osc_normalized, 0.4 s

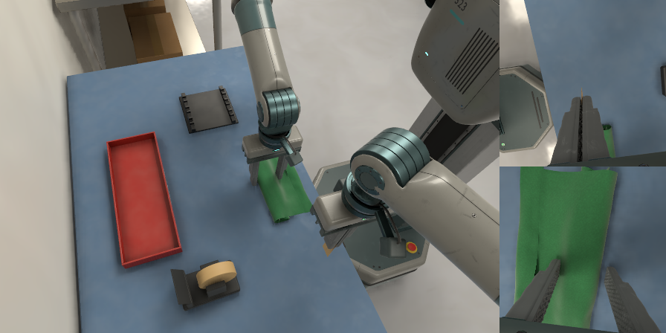R 545 21 19, 0 0 -100, 100 1 0, 60. L 513 271 173, 0 0 -100, 100 0 0, 2. Base. Camera 755 428 756, -20 -51 -84, -95 30 5

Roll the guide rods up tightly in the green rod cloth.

[0.001, -0.001, -0.026, 0.000, 0.000, 0.000, 0.07, 0.000, 0.000, 0.000, 0.000, 0.000, 0.000, 1.00, 0.000, 0.000, 0.000]
